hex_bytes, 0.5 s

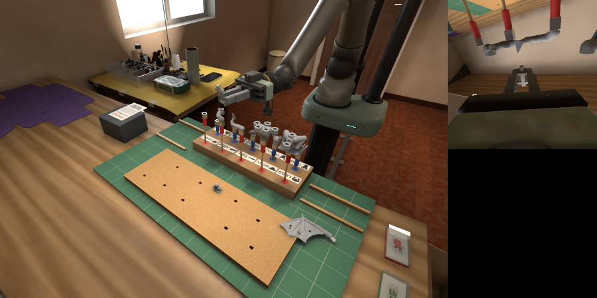R 6 273 573, -81 4 -58, 57 -10 -81, 20. Base. Camera 491, 0 61 79, 100 0 0

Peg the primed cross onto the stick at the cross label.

A8F6E45D754C4EF734D77800800800
